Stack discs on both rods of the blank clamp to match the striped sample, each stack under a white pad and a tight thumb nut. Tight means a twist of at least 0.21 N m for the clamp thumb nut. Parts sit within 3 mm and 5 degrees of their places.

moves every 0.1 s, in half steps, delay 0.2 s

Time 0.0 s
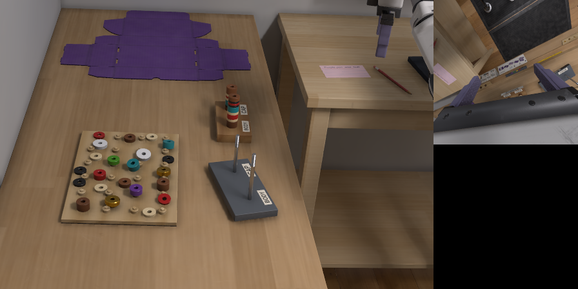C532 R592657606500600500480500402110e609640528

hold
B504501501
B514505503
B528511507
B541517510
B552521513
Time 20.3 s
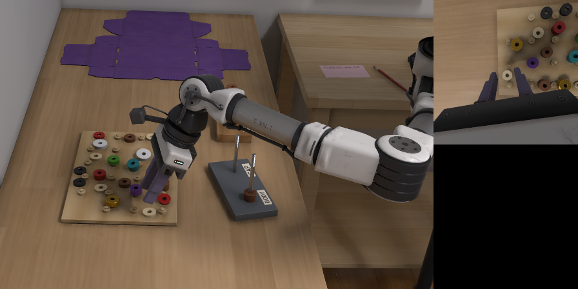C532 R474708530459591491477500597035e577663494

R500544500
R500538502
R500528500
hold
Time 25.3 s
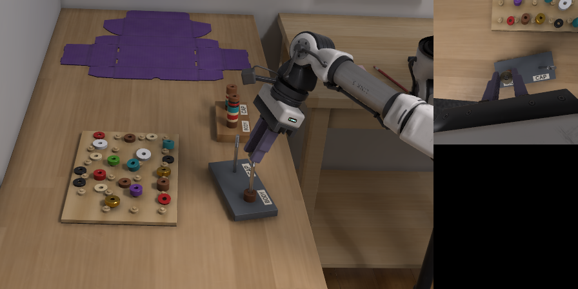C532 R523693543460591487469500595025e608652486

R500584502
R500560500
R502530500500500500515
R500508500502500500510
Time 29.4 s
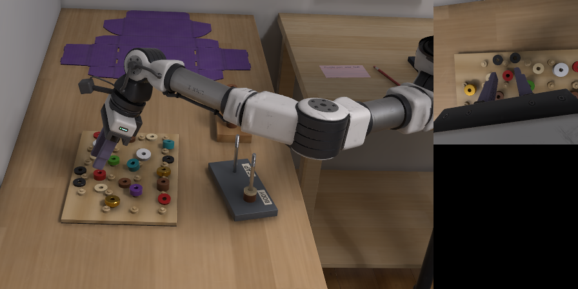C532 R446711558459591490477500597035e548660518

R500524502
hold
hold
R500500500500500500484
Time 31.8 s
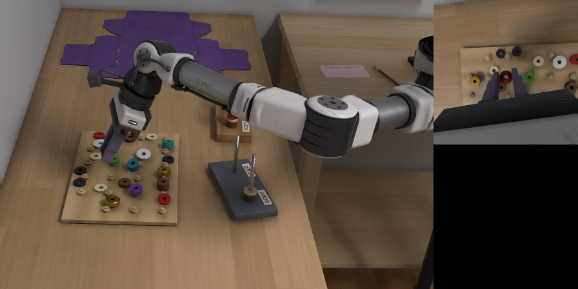C532 R454702556459591489476501597025e555654511

R599444475500496498500
R601454474500496498500
R607466472500496498500
R611476472500496498500
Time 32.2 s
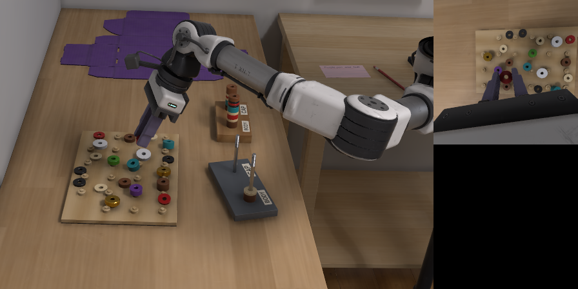C532 R474690552459590489474500597025e569649501

R613488472500496498500
R613496472502496498500
R611502472502496498500
R607502474500496498500
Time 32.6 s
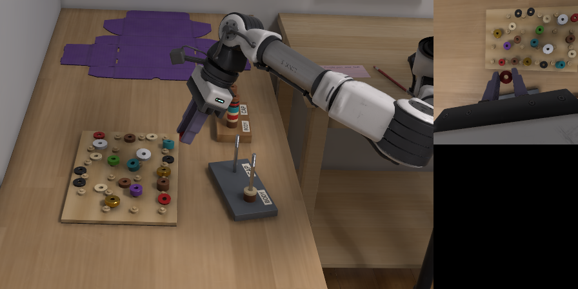C532 R495686547459590487472500596025e587647492

R587502479
R563502486500498498500
R532502493
R512502496
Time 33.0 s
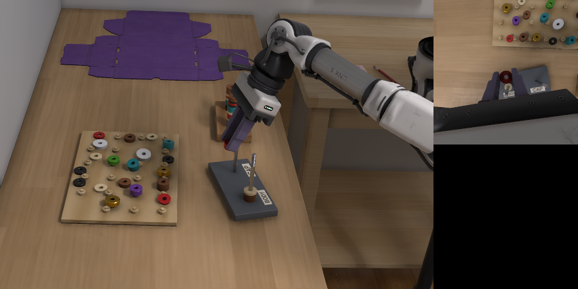C532 R515686542459590487470500595025e603648487

hold
hold
hold
R514502504
R526504509
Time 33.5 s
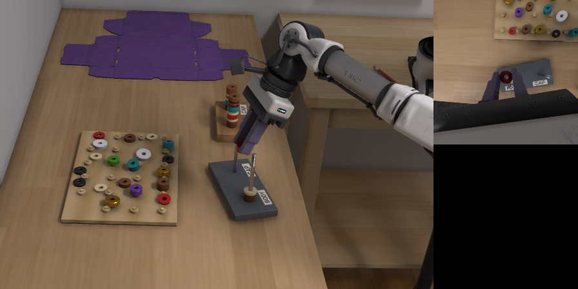C532 R517686541460591487469500595025e605648487

R530508509
R524510509
R514514504
R506516502
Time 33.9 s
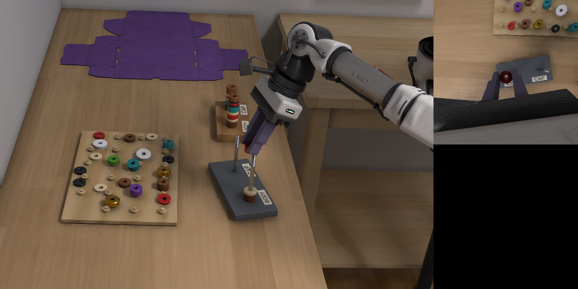C532 R522688543460591487469500595025e608649486

R502522500
R500532500
R500552500
R500570500
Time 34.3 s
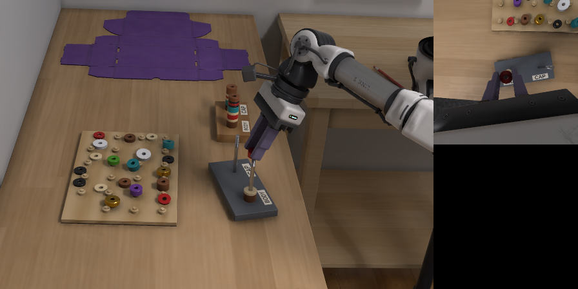C532 R523692543460591487469500595025e608651486

R500580502
R502576502
R502554500
R500528500502500500515
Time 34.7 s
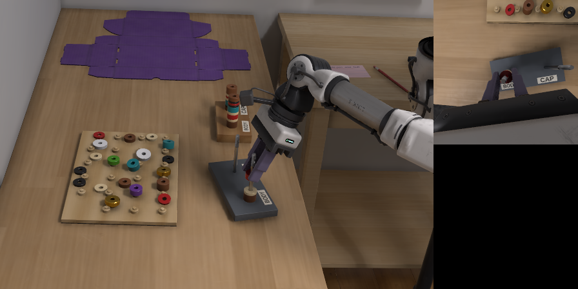C532 R523705543460591486469501595025e608656485

R500510500502500500510
R500502500500500500500
hold
hold
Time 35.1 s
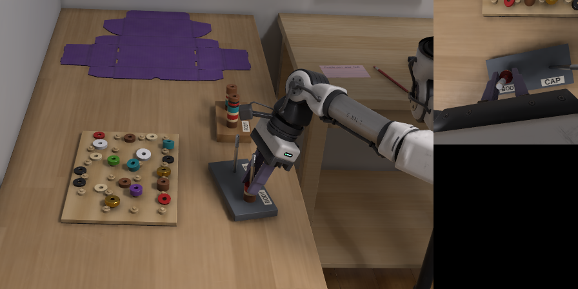C532 R523711543460591487469500595034e608659484

hold
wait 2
R500478500
R500454500
R500424500
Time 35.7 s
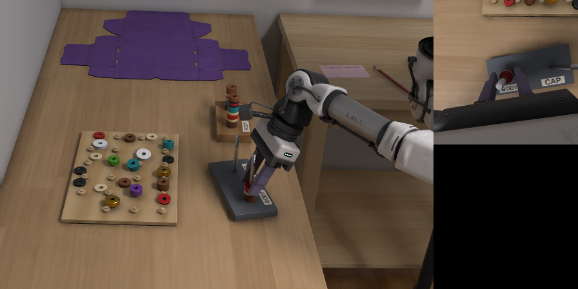C532 R523711543460591487469500595035e608659485

R498406500
R494394504
R486398512
R463428537
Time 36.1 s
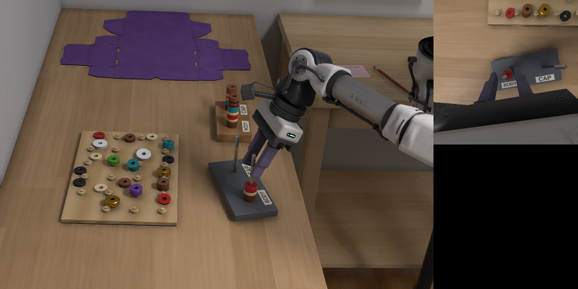C532 R523695543460591487469500595035e608650486

R440464562e405460533
R425490579e384468542
R421502581
R423508581
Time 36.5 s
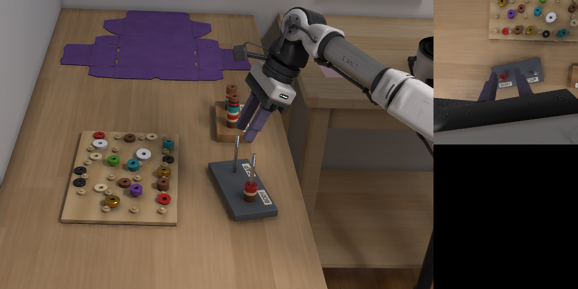C532 R515682552460591487469500595035e592642492

R423514581
R423520581
R425528579
R427538577
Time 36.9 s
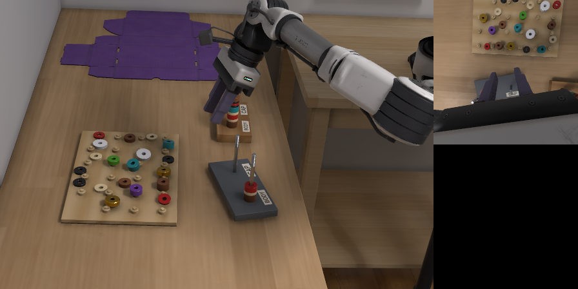C532 R499684568460591487469500595035e571638504

R429548576
R431556572
R436562568
R438568566
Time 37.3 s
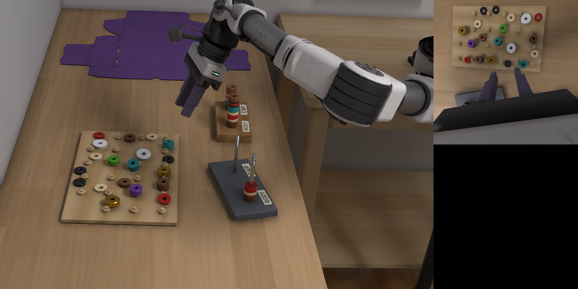C532 R486690582460591487469500595035e558640514

R442568562
R454558548
R469542533
R483522515
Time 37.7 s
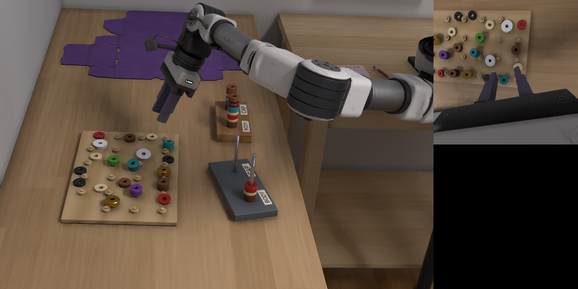C532 R472704596460591487469500595035e543648529

hold
R498502500
hold
hold
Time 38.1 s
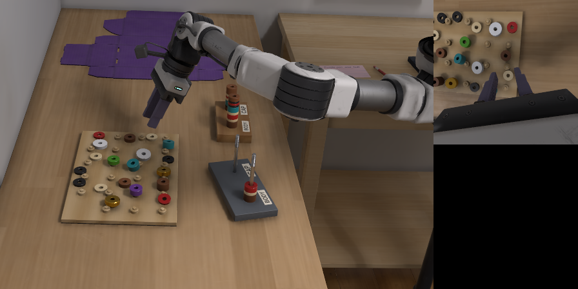C532 R469708599460591487469500595035e542649531

R500512500
R502526502498500500500
R502540502
R500544502
R500538500
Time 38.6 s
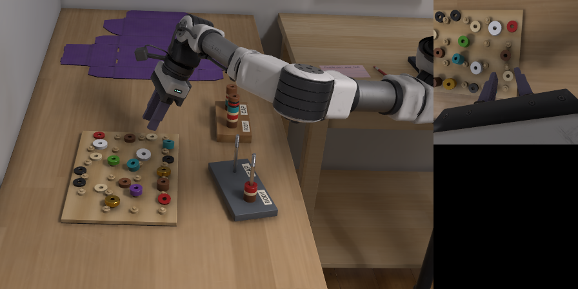C532 R469710599460591487469500595035e541650532

R500526500
R500512500
hold
hold
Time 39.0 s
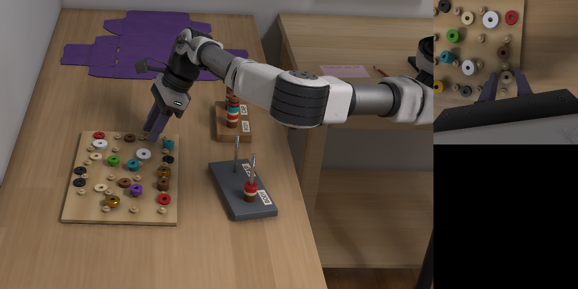C532 R469718600460590486469501595035e540654532

R500500500500500500484
hold
hold
hold
hold
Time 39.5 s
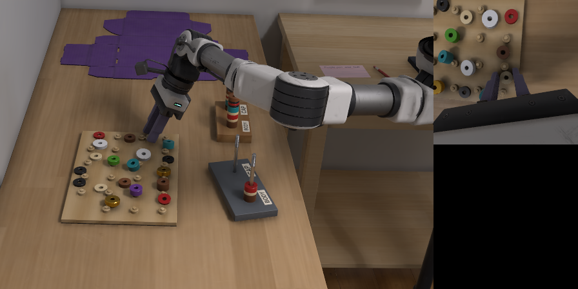C532 R469718600460590486469501595025e540654532

hold
R500490500
R500472500
R500458500
R500456498
R500466498
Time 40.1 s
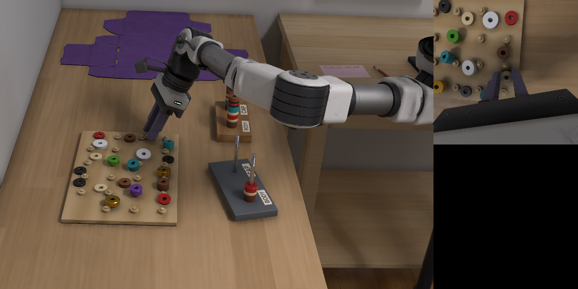C532 R469714600460590486469500595025e541652532

R500482500
hold
hold
hold
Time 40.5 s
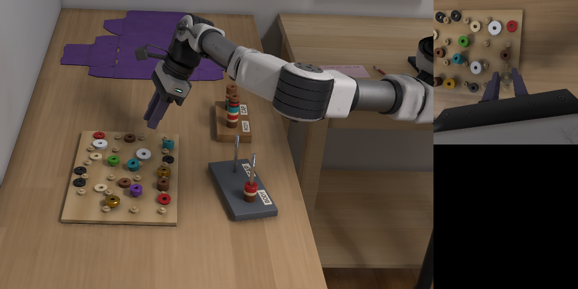C532 R469709600460590486469500595025e541650532

R511488484
R525472469
R542452447
R552440434
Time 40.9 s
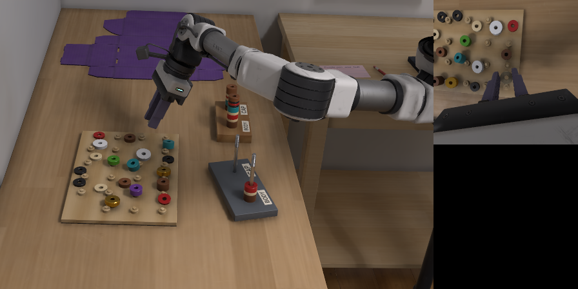C532 R471707597459590486469501595025e543648529

R559434424
R563436422500500498500
R565444418e577480429
R567454416
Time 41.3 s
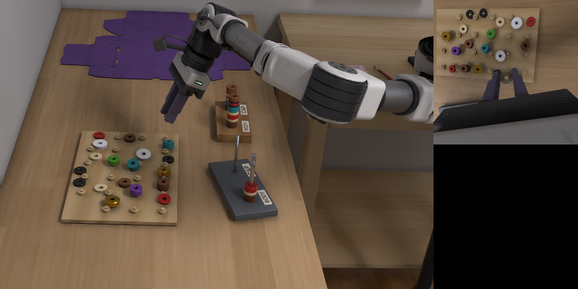C532 R481696585459590487469500595025e552643519

R571466412
R573476411
R573488409
R573496407
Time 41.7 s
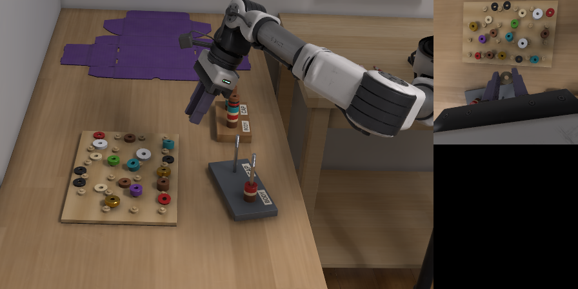C532 R495687568460590487469500595025e569639505

R573500409
R571502412502500500500
R556502430
R542502449
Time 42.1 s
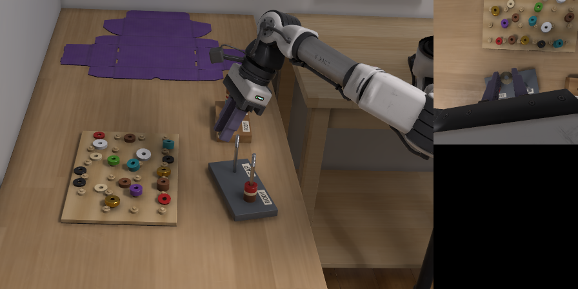C532 R511686548460590487469500595025e596643490

R521502473
hold
hold
hold
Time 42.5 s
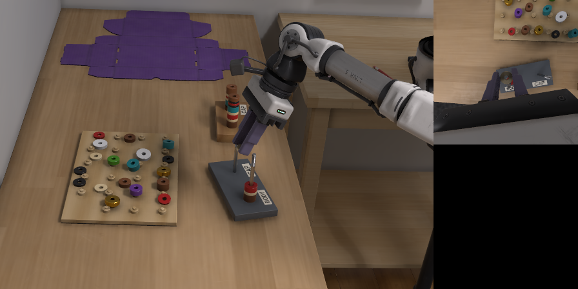C532 R517687541460591487469500595025e606646487

hold
R514502504
R526504509
R530508509
R524512507
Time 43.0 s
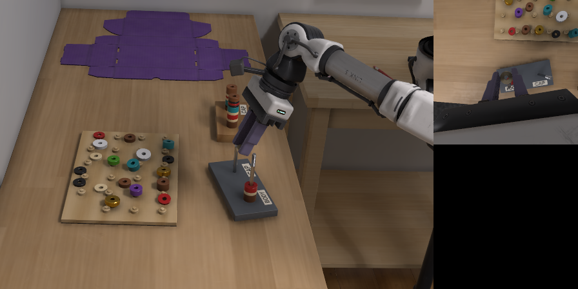C532 R518687541460591487469500595025e606646487

R514514504
R506516502
R502524500
R500532500
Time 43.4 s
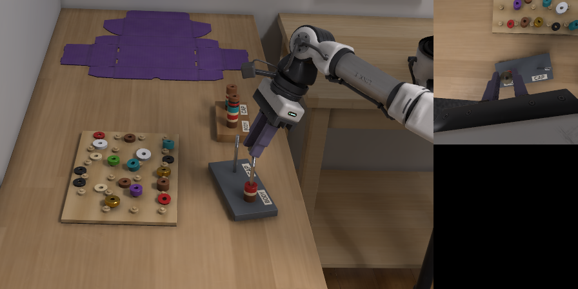C532 R523689543460591487469500595025e609647487

R500546500
R500558502
R500566500
R500562500
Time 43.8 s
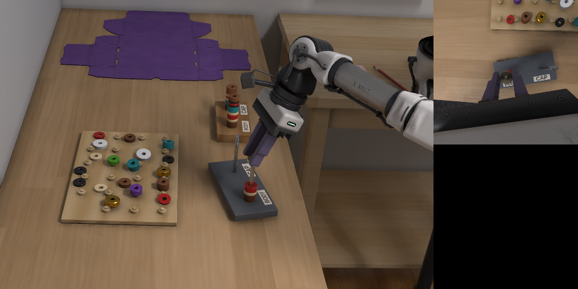C532 R523697543460591487469500595025e609651486

R500544500
R500524502500500500514
R502510502500500500510
hold
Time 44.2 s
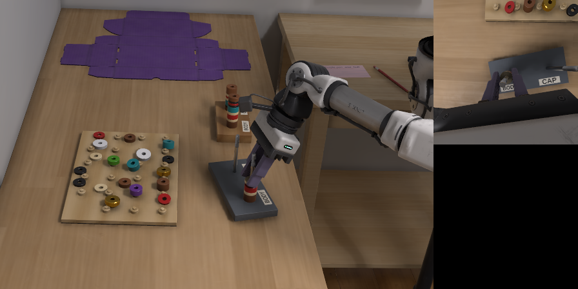C532 R523707543460591487469500595025e608655485

hold
hold
hold
hold
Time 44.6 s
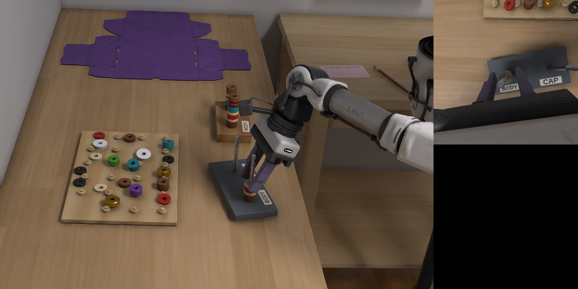C532 R523708543460591487469500595035e608655485

hold
R500478500
R500452498
R498422498
R496404498500498500500
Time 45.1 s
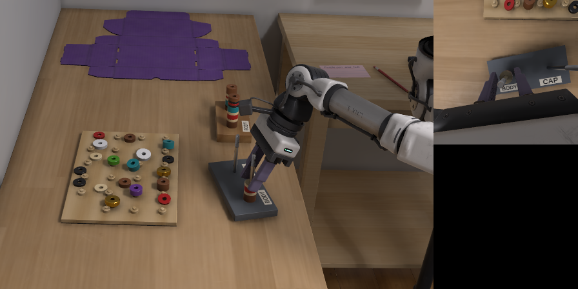C532 R523706543460591487469500595035e609653485

R484398503500494498500
R468408511500488494500
R439444524502478490500
R415478533504468488500
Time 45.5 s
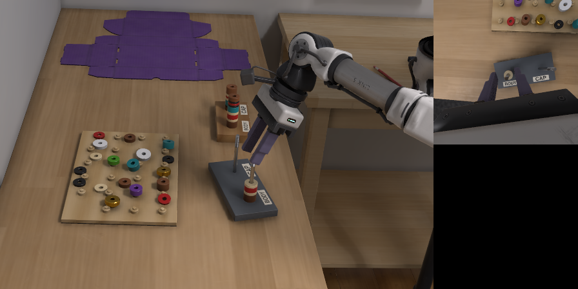C532 R522689543460591487468500595035e608646487

R403502537504464486500e374468556
R403506539504462486500e376480562
R405514539506462486500
R403520541506464488500
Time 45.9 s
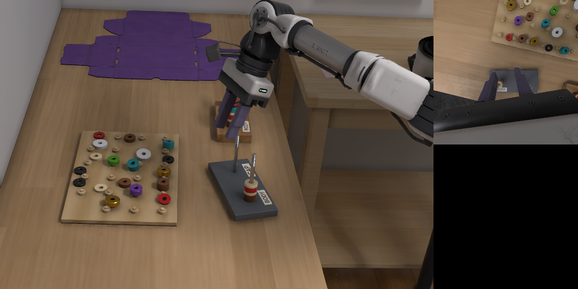C532 R505682550472594482448501585035e582636499

R405534539508464488500
R407544539508464490500
R411558537508466490500
R415568535508468492500
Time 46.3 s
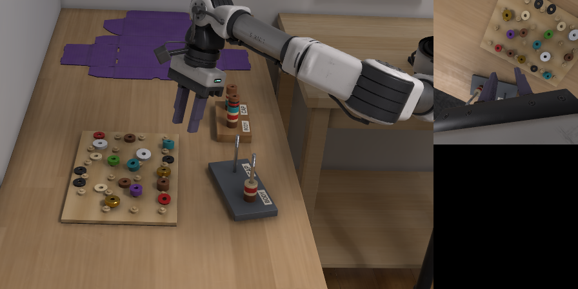C532 R486687558486597482428502569035e561638513

R423578531508472494500
R431580528508476494500
R447570522506480496500
R463552515504486498500
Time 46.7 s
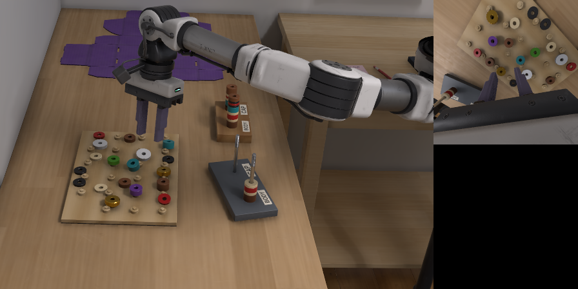C532 R469700565495599486415503553035e546647525

R482530505
hold
hold
hold
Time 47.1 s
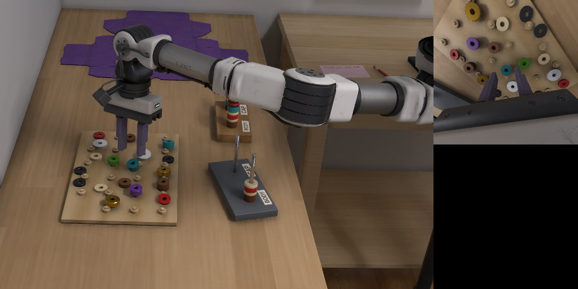C532 R463708567498599488411504546035e542651529

R504520500498500500500
R506540498
R504548498498500500500
R502538498
